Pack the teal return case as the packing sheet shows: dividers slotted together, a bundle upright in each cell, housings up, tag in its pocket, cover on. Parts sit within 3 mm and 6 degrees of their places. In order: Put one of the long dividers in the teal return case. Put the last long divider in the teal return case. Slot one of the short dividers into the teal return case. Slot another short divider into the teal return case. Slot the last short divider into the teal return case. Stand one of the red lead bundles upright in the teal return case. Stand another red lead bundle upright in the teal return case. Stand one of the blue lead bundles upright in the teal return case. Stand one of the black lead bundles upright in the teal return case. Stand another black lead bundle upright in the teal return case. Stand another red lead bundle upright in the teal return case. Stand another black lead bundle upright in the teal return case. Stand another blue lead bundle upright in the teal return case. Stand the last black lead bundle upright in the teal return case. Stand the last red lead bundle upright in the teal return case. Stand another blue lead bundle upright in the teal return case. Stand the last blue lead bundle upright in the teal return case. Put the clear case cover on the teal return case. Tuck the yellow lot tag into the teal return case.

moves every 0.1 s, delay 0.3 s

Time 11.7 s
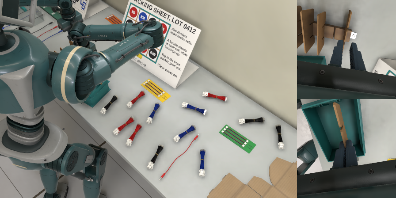C552 R432757484500600500556500583002e504688465 L409759543500600500572500570016e338690520

hold
R500501500501500500500
R500504500
R500506500
R500504500
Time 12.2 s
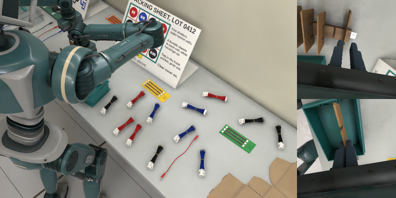C552 R432756484500600500556500583002e504688464 L409759543500600500572500570016e338690520

hold
hold
R500499500
R500496500
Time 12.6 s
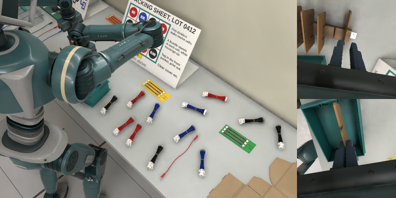C552 R432757484501600500556500583002e504688465 L409759543500600500572500570016e338690520

R500496500
R500498500
hold
hold
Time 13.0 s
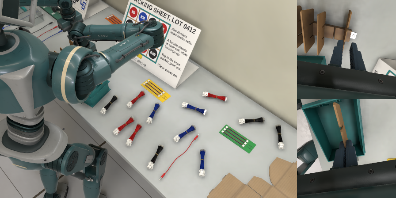C552 R432757484500600501556500583002e504688464 L409759543500600500572500570016e338690520

hold
R500501500500499500500
R500504500
R500507500
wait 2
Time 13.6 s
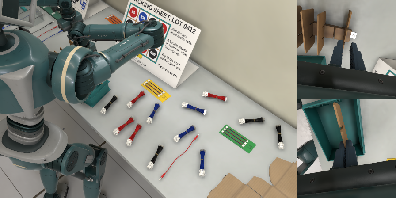C552 R432757484500600501555500584002e504688464 L409759543500600500572500570016e338690520

Re501497499
hold
hold
R500499500
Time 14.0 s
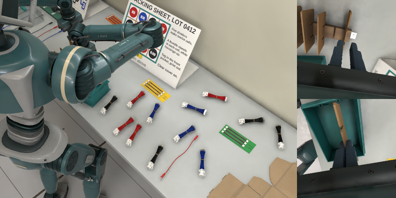C552 R432757484501600500555500584002e504688465 L409759542500600500572500570016e338690520

R500496500
R501496500
hold
R500499500
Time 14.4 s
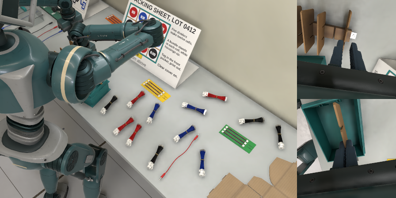C552 R432757484500600500555500584002e504687465 L409759543500600500572500570016e338690520

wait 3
R500501500
R500502500
R499504500
R500506500
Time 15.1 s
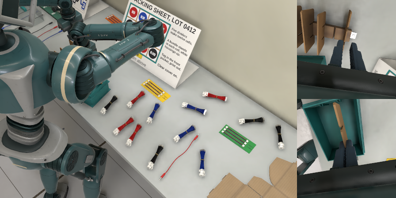C552 R432756484500600501555500584002e504687464 L409759543500600500572500570016e338690520

R500505500
hold
hold
R501499500
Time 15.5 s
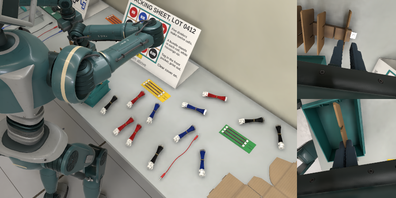C552 R432757484500600500555500584002e504687465 L409759543500600500572500570016e338690520

R501496500
R500496500
hold
hold
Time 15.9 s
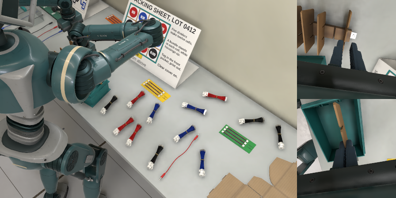C552 R431758484501600500555500584002e504687465 L409759543500600500572500570016e338690520

hold
hold
R500501500
R500504500
